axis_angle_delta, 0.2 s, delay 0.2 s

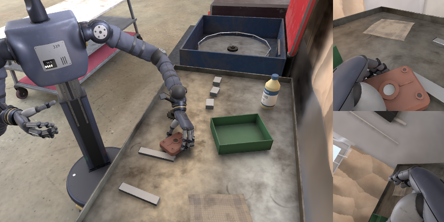R 489 -53 296, 16 98 8, 98 -15 -10, 96, tips 15 -12 123, 21 106 124, 4 106 125, -13 107 122, -28 104 102. L 583 355 29, 22 -54 -82, -96 -25 -10, 84, tips 17 3 124, 20 -96 125, 3 -96 125, -13 -96 121, -29 -104 103. Camera 1214 63 787, -71 29 -64, 43 90 -7

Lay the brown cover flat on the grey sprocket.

right position: 0.0 0.0 0.0
left position: -0.1 0.1 2.8; rotation: 0.01 0.22 0.98 1.0; gripper: 6.9; thumb: -0.2 -4.4 -0.4; index: 0.0 2.4 0.1; middle: 0.0 1.3 -0.1; ring: 0.1 0.7 0.1; little: 0.1 0.7 0.3
